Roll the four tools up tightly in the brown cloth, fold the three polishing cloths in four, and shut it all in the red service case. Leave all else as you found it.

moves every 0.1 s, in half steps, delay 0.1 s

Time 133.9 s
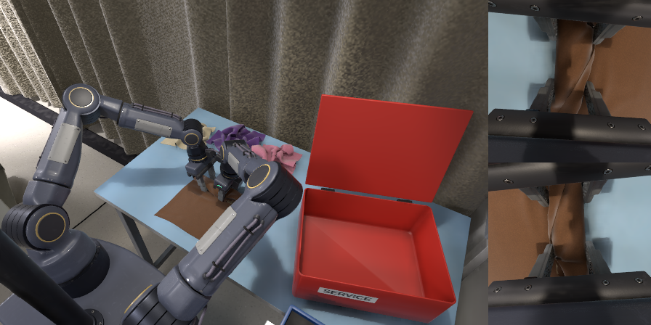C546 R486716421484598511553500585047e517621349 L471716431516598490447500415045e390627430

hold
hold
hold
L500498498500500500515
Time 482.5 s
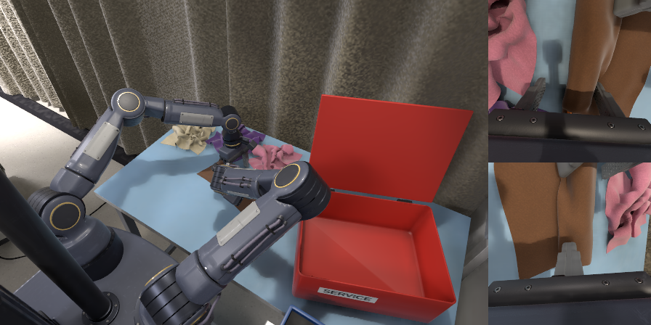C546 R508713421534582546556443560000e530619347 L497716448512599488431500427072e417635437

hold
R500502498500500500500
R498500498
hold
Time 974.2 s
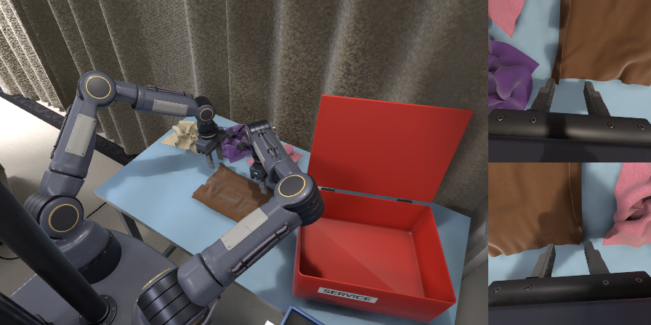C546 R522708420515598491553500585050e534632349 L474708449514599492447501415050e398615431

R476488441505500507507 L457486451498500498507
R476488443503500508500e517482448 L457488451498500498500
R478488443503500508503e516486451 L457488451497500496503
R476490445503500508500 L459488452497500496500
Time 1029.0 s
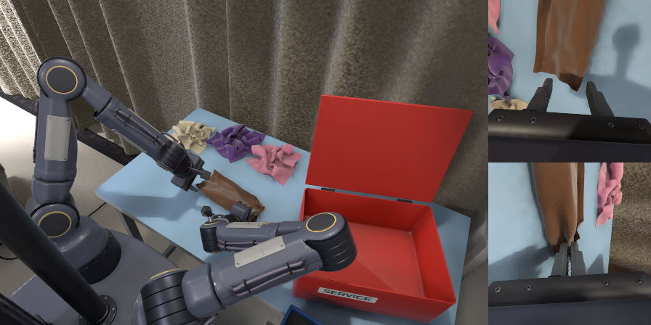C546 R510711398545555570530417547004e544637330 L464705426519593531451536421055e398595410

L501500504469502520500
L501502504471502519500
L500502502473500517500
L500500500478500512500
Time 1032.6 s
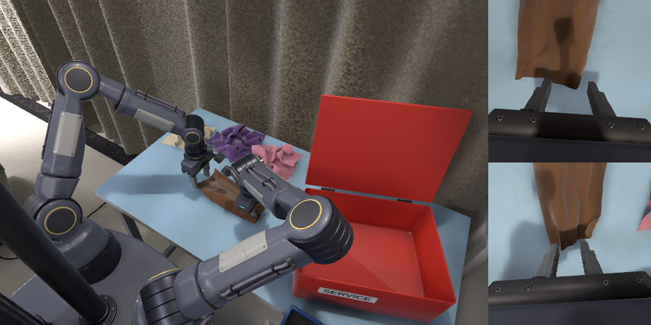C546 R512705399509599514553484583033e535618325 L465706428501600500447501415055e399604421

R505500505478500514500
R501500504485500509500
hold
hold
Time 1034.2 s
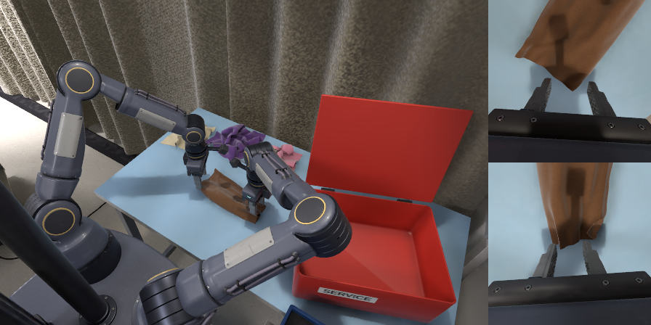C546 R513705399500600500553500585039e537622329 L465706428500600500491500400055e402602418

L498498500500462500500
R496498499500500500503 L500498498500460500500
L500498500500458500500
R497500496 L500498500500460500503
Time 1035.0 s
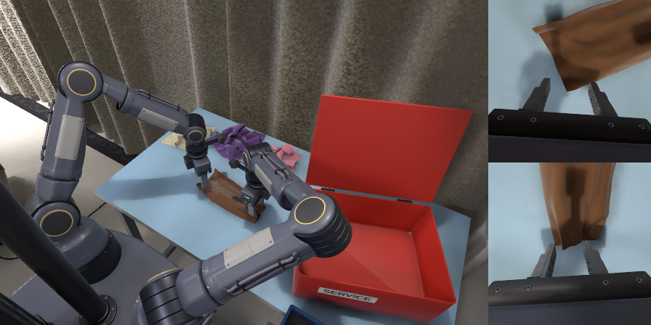C546 R512706398500600500553500585042e537621329 L465705428500600500550500413058e405599413

L498500500500462500500
R495498497500500500505 L498500500500462500500
L498498500500460500500
R496498499502500500506 L500498498500460500500
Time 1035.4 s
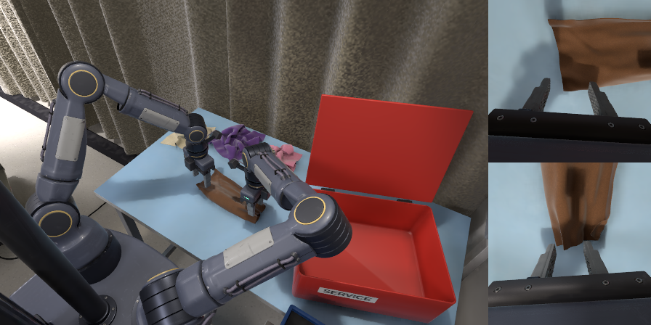C546 R512705398500600500553500585047e537621329 L466705428499600500572500431058e406598411

L500498498500460500500
R498498498 L498500498500462500500
L498498500502476498500
L498498500
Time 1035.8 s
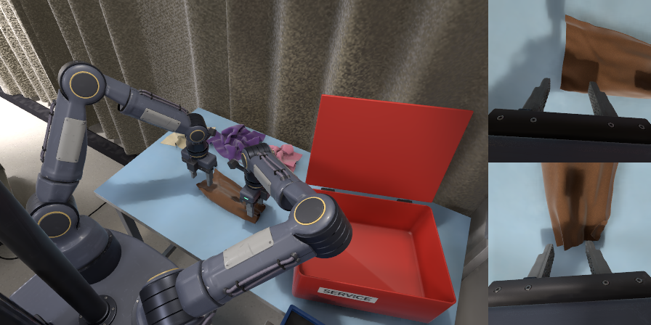C546 R511705398500600501553500585048e537621328 L466705428499600500586500450058e408597410

L500498498500500500500
R498500498
hold
L498500498500498500500
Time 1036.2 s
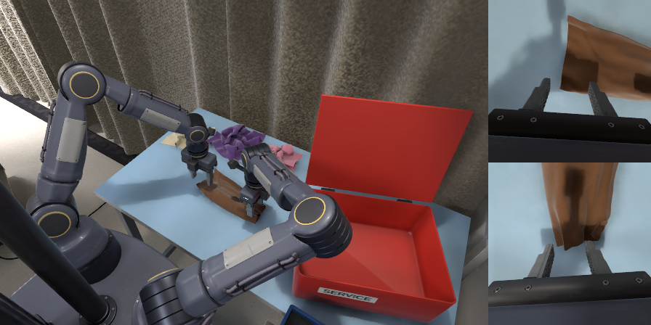C546 R511706398500600501553500585048e537621328 L466705428500600500587500451058e408597409

R496498499 L498500498500484498500
R493498497498500498503 L498500498500470498500
L498498498500462500500
R496500499 L498498500500460500500
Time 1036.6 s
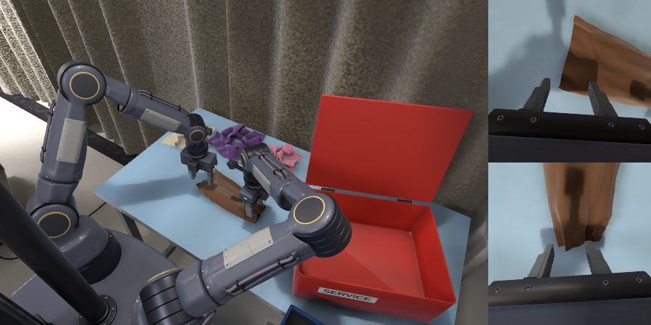C546 R511705398501600500553500585048e536621329 L466705428500600500594500467058e409597408

R496500499 L500498500500460500500
L498500500500460500500
R495498497 L498500498500460500500
L500500498502460500500
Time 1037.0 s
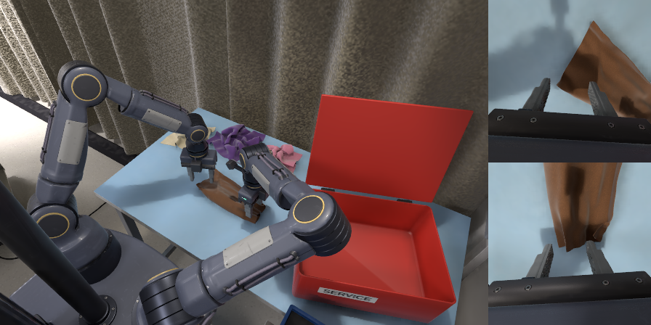C546 R510706398501600499553500585051e536621329 L466706428500600500600500495058e410596406

R495500497 L500500498502460498500
R496500499502500500500 L500502500500460498500
R496500499 L498500500500460498500
R497500496 L500500500500460500500
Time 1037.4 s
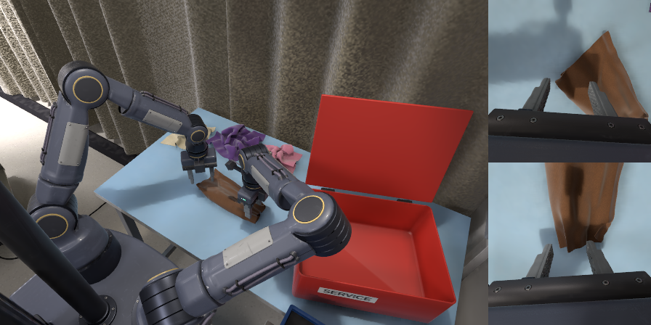C546 R510706397501600500553499584051e536620329 L466706428501600500597499524058e412595403

R497502496 L500500498500460500500
R495500497 L498502500500460500500
R496500499 L498500498500460498500
R496500499 L498500498502460498500
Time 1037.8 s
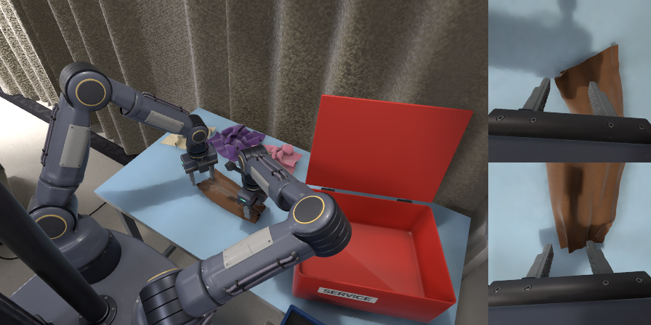C546 R509706397501600500553499585051e536620329 L466706428501600500586499551058e414595401

R496500499502500500500 L500500498502462500500
R495502497 L500502500500462500500
R497504496 L500504500500468498500
R498508498 L498508500500474498500
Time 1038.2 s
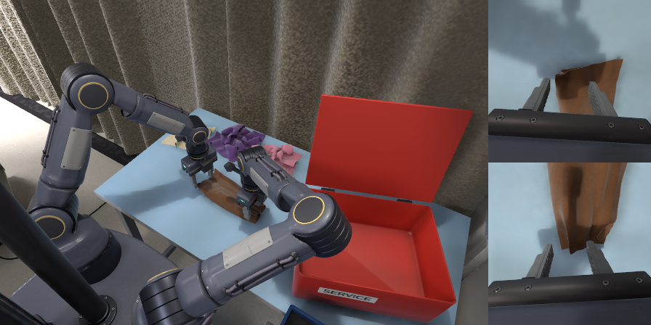C546 R509707397501600501553499585051e536620328 L466707428501600501572499570058e416594399

R498514498 L498514498500484500500
R498518498 L498518498e510510510
R498522498 L498522498
R498520498 L498520500
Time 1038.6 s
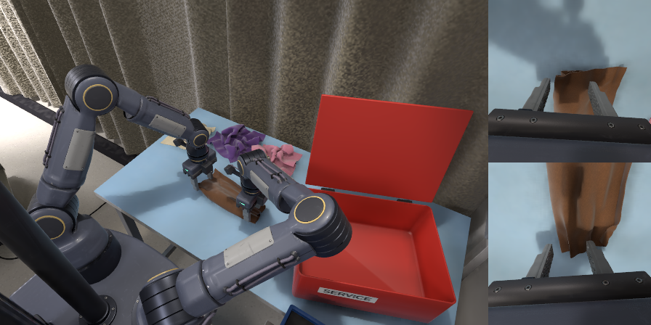C546 R509711397501600501553499584051e537622329 L466711428501600501565498576058e418596400

R498514500 L498514498
R498508500e505512505 L498508498
Re505510503 L498504498
hold
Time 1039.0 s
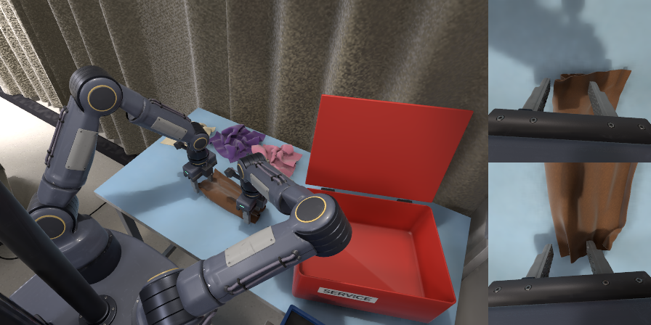C546 R509713397501600501553499585051e538624330 L466713428501600501565498576058e419597400

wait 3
R498502498 L498500500
R498504498 L498504500
R498508498 L498508500502498500500
R498510500502500498500 L500510498
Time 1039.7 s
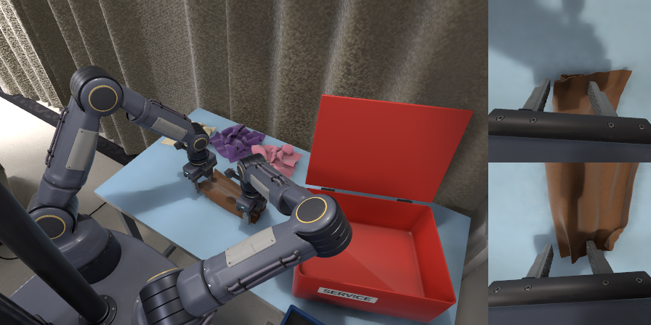C546 R509714397501600501553499585051e538624330 L466714428501600501565498576058e420597400

R498510500 L500510498
R498506500 L498508498
hold
hold
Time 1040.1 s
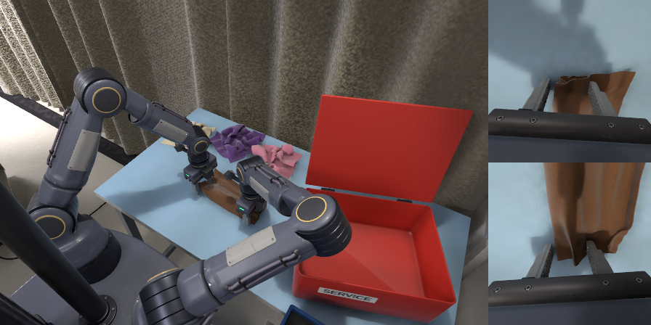C546 R509716397501600502553498584051e538625331 L466716428501600502564498577058e421598400

hold
R498500498
L498500500
R498502498 L498502500
R500502498
R500502498 L498502498
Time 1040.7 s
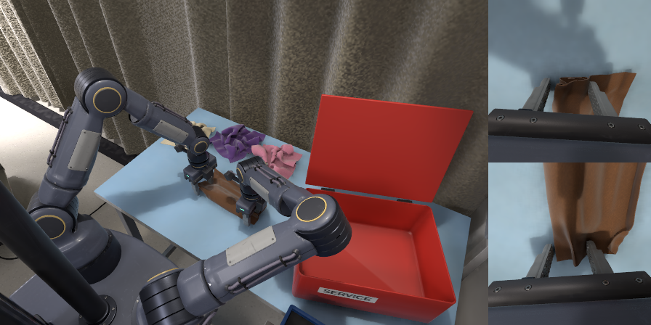C546 R509716397502600502553498585051e538625331 L466716428501600502564498577058e421598401

R498502498 L498502498
R498502500 L498504498
R498502500
R498502500500500500495 L498502498500500500494
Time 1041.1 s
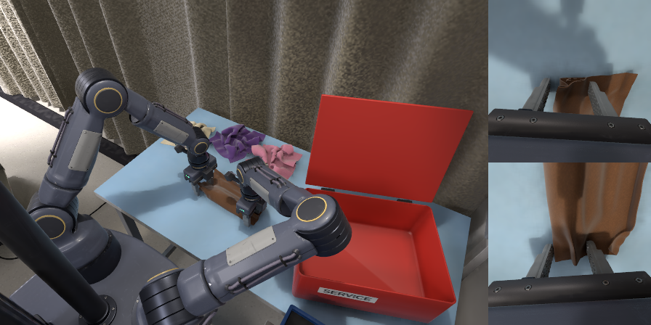C546 R509717397502600502553498585051e538625331 L466717428501600502564498577058e422599401

hold
hold
hold
R498500498498500500495 L498502498498500500494
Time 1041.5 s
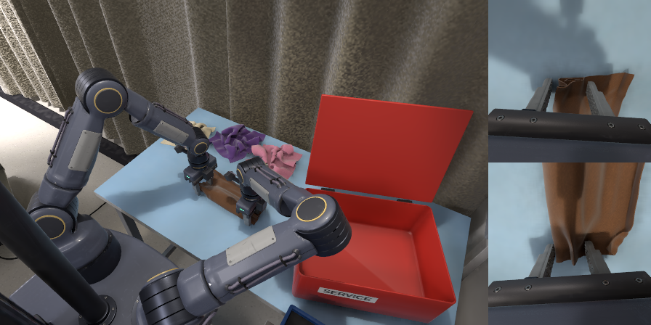C546 R509717397502600502553497585046e538625331 L466717428502600502564497577052e422599401

hold
R498502498 L495502497
hold
R498502498500500500495 L495502497500500500494
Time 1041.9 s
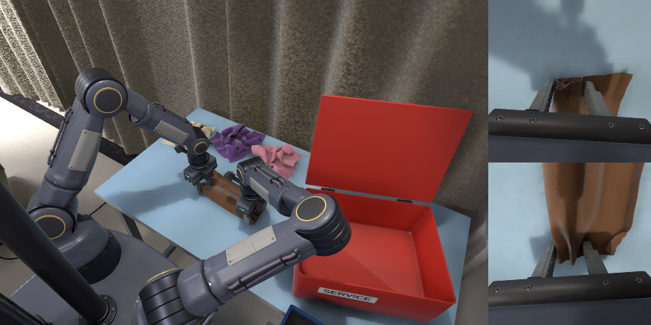C546 R509717397502600502553498585041e538625332 L466717428502600502564498577046e421599401

hold
R499500496
hold
hold
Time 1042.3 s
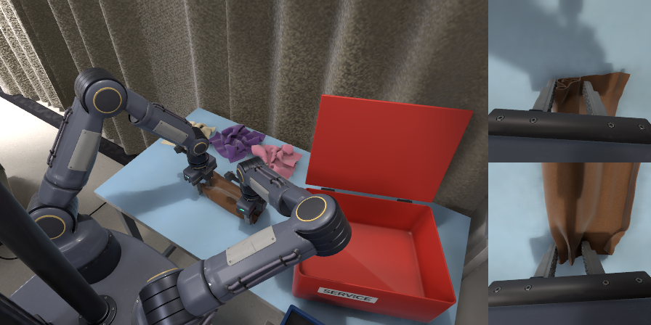C546 R509717397502600502553497585036e538625331 L466717428502600502564497577040e421598401

R498502498
hold
R498500498
hold
hold
R498502498
hold
hold
hold
R498500498
hold
hold
R498502498
hold
hold
hold
R498500498
hold
hold
R498502498
hold
hold
hold
R498500498
hold
hold
R498502498
hold
hold
hold
R498500498
hold
hold
R498502498
hold
hold
hold
R498500498
hold
hold
R498502498
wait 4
R498500498500500500494 L496500499500500502494
L496502499
hold
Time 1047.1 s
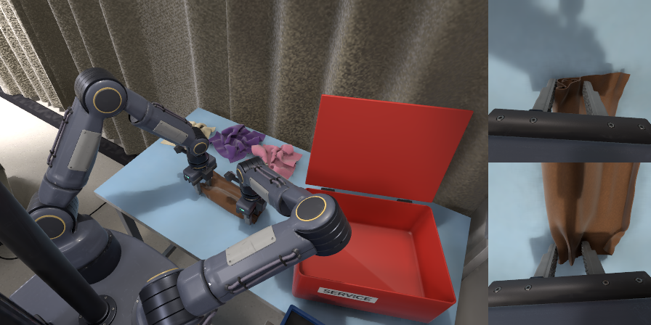C546 R509717397502600502553497585036e538625331 L466717428501600502564497576040e421598400

hold
R500502498
hold
R500502498498500500495 L497502496498500500494
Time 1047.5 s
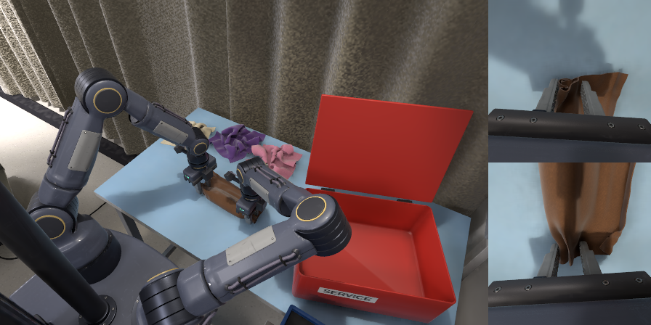C546 R509717397502600502553497585030e538625331 L466717428501600502564497576034e422598400

hold
R498500498 L495502497
hold
R498502498500500500495 L496502499500500500494
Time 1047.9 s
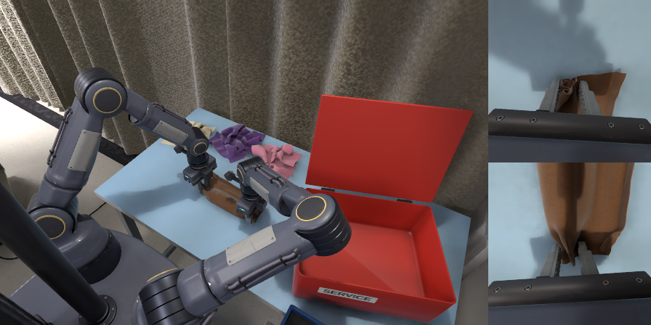C546 R509717397501600502553498585025e538625332 L466717428502600502564498576029e421598401

R500502500 L496500499
hold
R500500498 L498502498
R500500498500500500495 L498502498500500502494
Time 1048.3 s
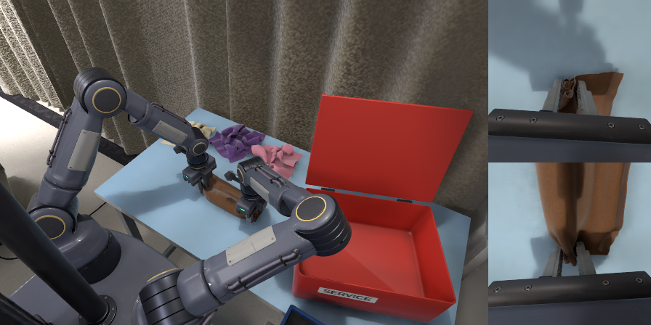C546 R509717397501600502553498585020e538625331 L466717428502600502564498576023e421598400

hold
R500502498 L496502499
hold
R500502498500500498494 L496502499500500500494
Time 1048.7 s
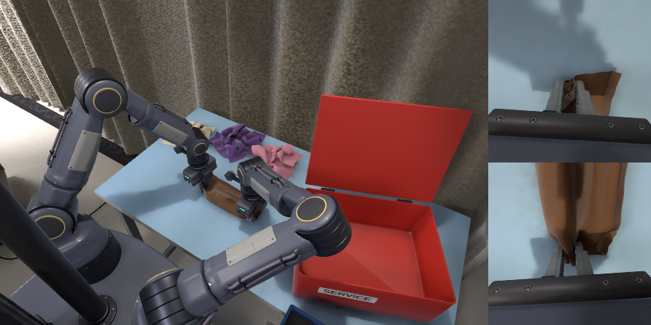C546 R509717397501600502553498585016e538625331 L466717427501600502564498576017e421598400

L495502497
R500502498
R500500498498500500500 L496502499
R500502498498500500497 L496502499500500500496
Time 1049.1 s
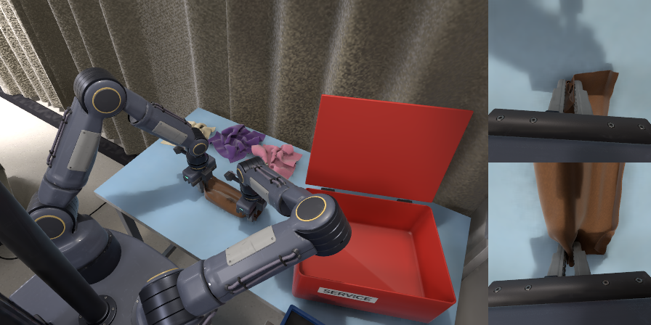C546 R509717397501600502553497585011e538625332 L466717427502600502564497576012e421598400

R500502498498500500497
R500502498 L494502499
hold
R500502498500500498497 L494502499498500502497
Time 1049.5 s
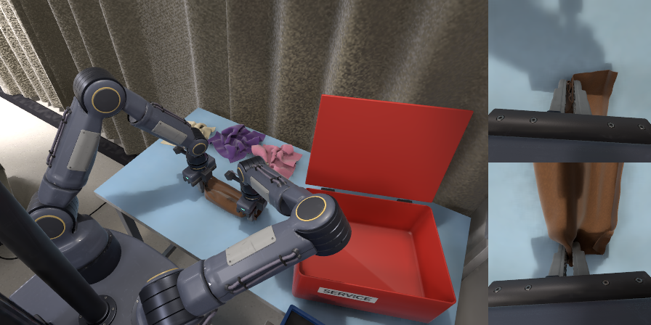C546 R509717397501600502553498585009e538625332 L466717427502600502564497576009e421598400

R500500498 L494502499498500502497
R500502498500500500497
hold
L496502499500500502497
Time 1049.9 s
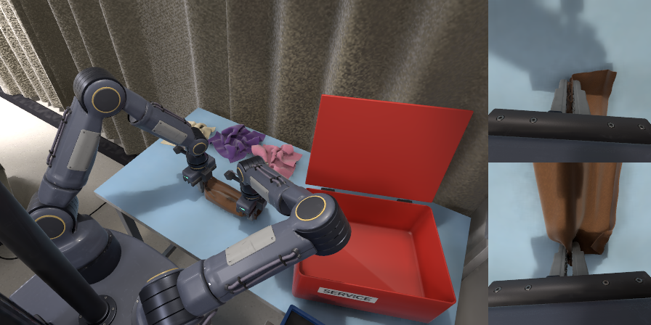C546 R509716397501600502553498585007e538625332 L466717427502600501564498576007e421598400

R501502496
hold
hold
R500502498
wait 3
R499498496 L494498501
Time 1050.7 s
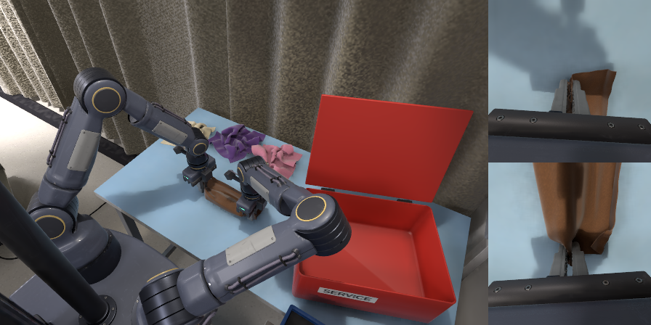C546 R509716397501600502553498585007e538625331 L466717427501600501564498576007e421598400

R499494496 L494494499502500500500
R500488498500502498500 L496488499
R500484498 L496482499
R498478498500500498500 L498478498502500500500
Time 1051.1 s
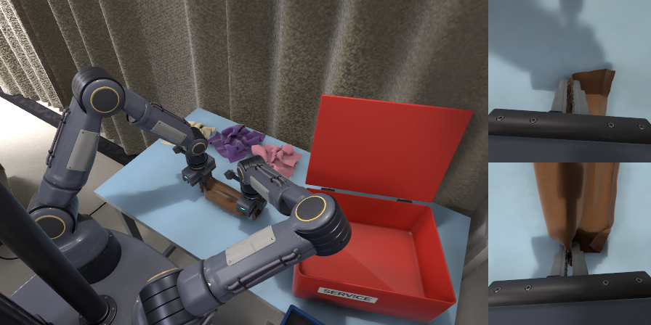C546 R509715397501600502554497584006e537623331 L465715427502600502564497576007e420597399

R498476498500500498500 L497476496
R498474500501500496500 L497474496502500498500
R498476500501500496500 L498474498501500496500
R498476498499500494500 L498474498499500496500
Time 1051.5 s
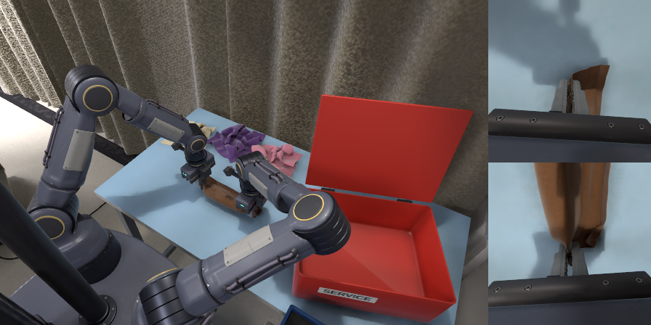C546 R509710397503600503553496584006e536620330 L465710426503600503564496576007e417594397

R498476498499500494500 L498476498499500496500
R496474501499500494500 L500476498499500494500
R496474501501500494500 L500476498
R498474500501502494500 L498474498501500496500
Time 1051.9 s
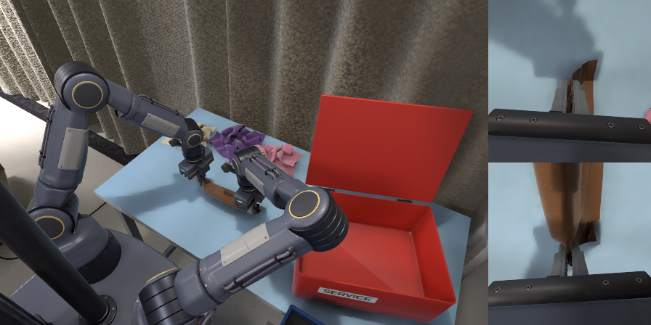C546 R509706397506600502553495584006e534618330 L465706426506600503564494576007e414592397

R500476498499502494500e494492499 L498474498501500496500
R498476498499500494500 L498476498499500494500
R498476500 L498478498
R498482500499500496500 L498482498499500496500
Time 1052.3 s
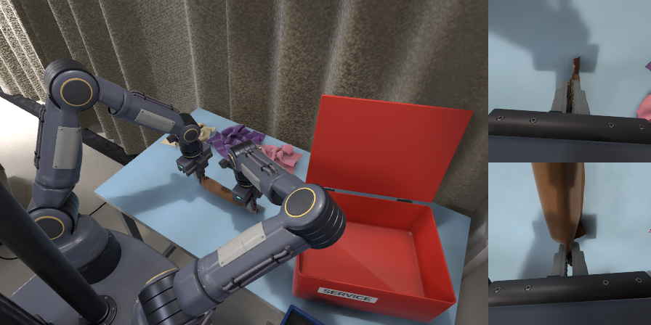C546 R509701397511599502553492584006e532614329 L465701426510600502564492576007e408590395

R498488498 L500488498
R498494498
hold
L498498500
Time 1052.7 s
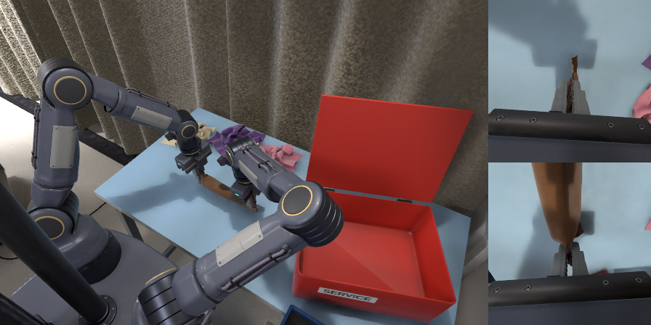C546 R509699398512599501554492584006e531614330 L465699426511599502564491576007e407589395

hold
hold
hold
hold
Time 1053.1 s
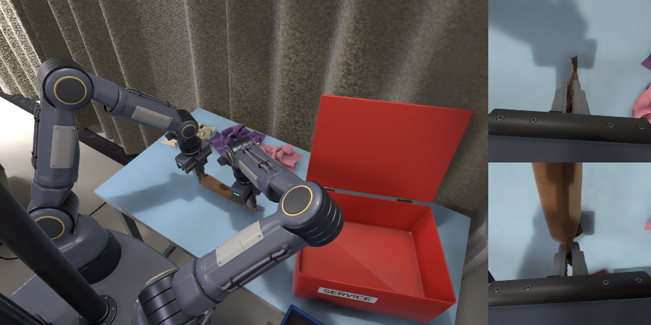C546 R509699398512599501554492584006e531614330 L465699426511599502564491576007e407589395

hold
R498492498502500498500 L498492498
R497486496 L497486496
R497474496502498498500 L497474496500500498500
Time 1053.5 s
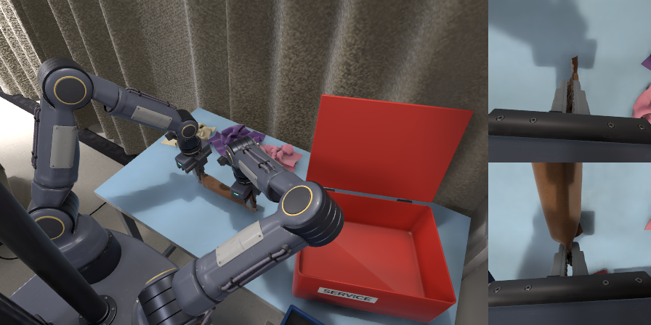C546 R509698398513599502553491584006e531613329 L465698426511599502564492576007e407589395

R497464494499498496500 L497464496499500496500
R495454495499498496500 L497454496499498494500
R493448493499498494500 L495448497
R493444493499498494500e485480486 L495446495499498496500
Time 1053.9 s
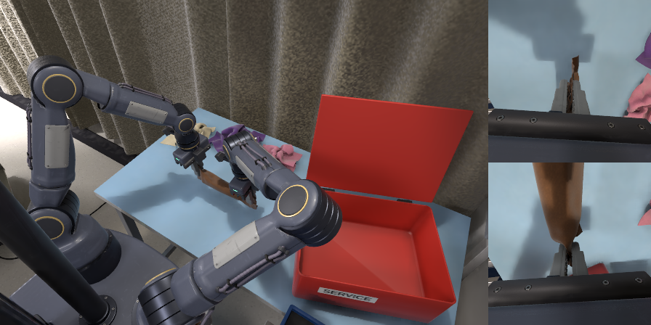C546 R508692397515599502552491585006e529609327 L465692425513599502563490577007e402587393

R493444493499498494500e485480486 L497442494499498494500
R495444493499498494500e485480484 L497442494499498494500
R495444493499498494500e483478487 L497444496499498496500
R495444493501498494500e483480485 L495444495499498496500
